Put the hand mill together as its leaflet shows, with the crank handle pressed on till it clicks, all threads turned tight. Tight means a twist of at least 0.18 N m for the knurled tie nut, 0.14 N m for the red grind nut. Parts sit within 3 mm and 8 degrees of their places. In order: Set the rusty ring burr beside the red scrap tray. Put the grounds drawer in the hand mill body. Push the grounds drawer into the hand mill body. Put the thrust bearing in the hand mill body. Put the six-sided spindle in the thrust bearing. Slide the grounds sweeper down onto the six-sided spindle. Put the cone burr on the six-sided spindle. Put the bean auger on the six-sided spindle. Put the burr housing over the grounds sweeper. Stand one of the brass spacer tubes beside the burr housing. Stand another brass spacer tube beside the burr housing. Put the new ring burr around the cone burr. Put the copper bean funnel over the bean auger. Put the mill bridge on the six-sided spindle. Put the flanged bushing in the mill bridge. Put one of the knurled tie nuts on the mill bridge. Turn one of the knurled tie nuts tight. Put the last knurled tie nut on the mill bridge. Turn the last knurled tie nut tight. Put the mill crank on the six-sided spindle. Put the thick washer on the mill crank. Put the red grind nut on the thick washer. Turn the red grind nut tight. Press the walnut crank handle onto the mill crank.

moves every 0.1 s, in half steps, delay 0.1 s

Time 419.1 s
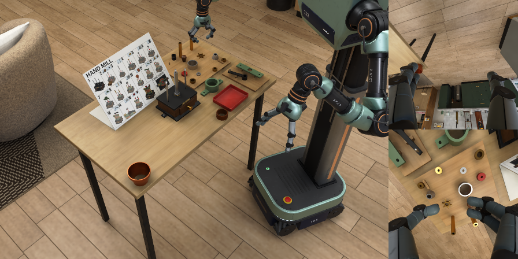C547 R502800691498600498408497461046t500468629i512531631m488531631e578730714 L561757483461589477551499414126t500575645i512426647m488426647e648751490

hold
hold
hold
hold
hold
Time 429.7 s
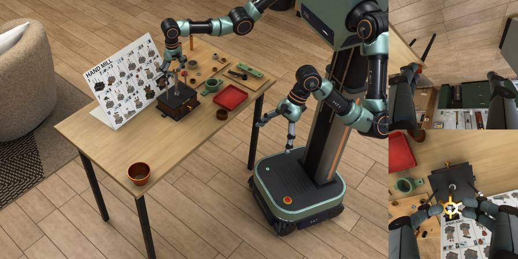C547 R469793615502600501420502440030t500475630i512522630m488522631e544740638 L560758482461589477551500414126t500575645i512426647m488426647e648751490

Rt500498500i500502500m500502500
Rt500497500i500503500m500503500
Rt500496500i500505500m500505500
Rt500494500i500507500m500508500
R504498502t500496500i500506500
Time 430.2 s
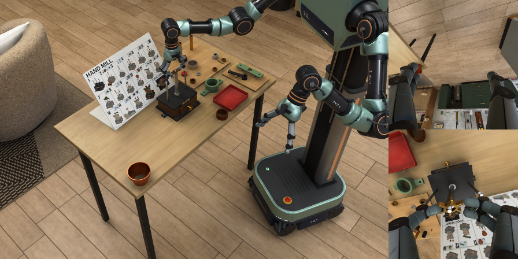C547 R469793615502600501420502440038t500471630i512526631m488526631e544740638 L560758482461589477551500414126t500575645i512426647m488426647e648751490

hold
hold
hold
R501492502
R501480502
R501468502
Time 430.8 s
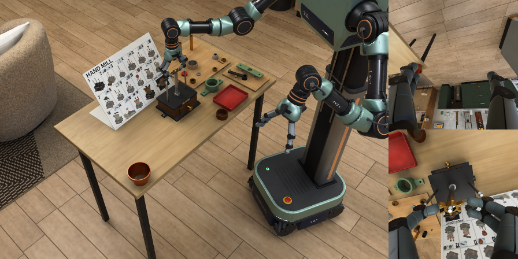C547 R469792615502600501420502440046t500468630i512531631m488531631e544740638 L560758482461589477551500414126t500575645i512426647m488426647e648751490

R504464502
R503468500
hold
R501494502
hold
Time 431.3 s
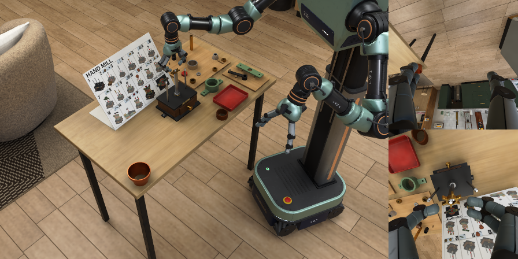C547 R469785615502600501420502440046t500468630i512531631m488531631e544739638 L560758482461589477551500414126t500575645i512426647m488426647e648751490

hold
Rt500499502i500502502m500502502
Rt500490510i500511510m500511510
Rt500477516i500527516m500526516
Rt500464513i500532513m500531513
Ri500527506m500526506
Rt500482500
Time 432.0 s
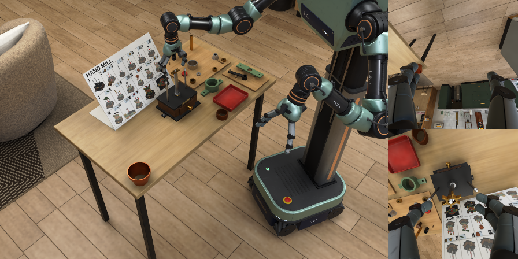C547 R469785615502600501420502440094t500445646i512556646m488556646e543739638 L560758482461589477551500414126t500575645i512426647m488426647e648751490

Rt500491499i500510500m500510500
Rm500506499
hold
R504496502501496502500t500511500i500490500m500491500
R504490502504486505500t500512500i500487500m500488500
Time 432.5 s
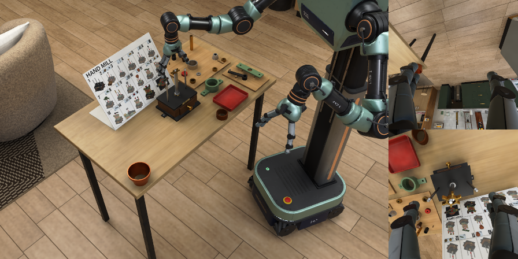C547 R469785615502600501420502440126t500425646i512575647m488574647e543739638 L560758482461589477551500414126t500575645i512426647m488426647e648751490

R504484502506480511500t500511499m500489499
R504482502508476517500t500508499i500491499m500490499
R507488502510474520500t500506500i500490500m500489500
R504490502510472523500t500506500i500489500m500488500
R504494502510472523500t500506500i500489500m500488500
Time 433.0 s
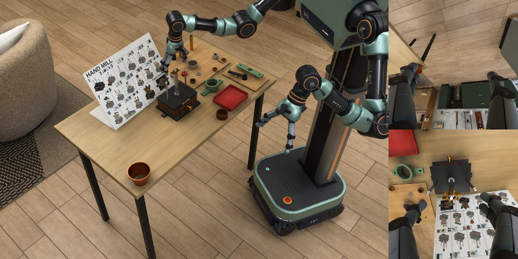C547 R469783616492600505430498428101t500440646i512559647m488558646e548744637 L560758482461589477551500414126t500575645i512426647m488426647e648751490

R504496502508472524500t500507500i500489500m500488500
R505498504507472525500t500507500i500489500m500488500
R504498505507474525500t500508500i500489500m500488500
R505500504504476525500t500508500i500488500m500489500
R505500504502476526500t500509500i500495500m500495500
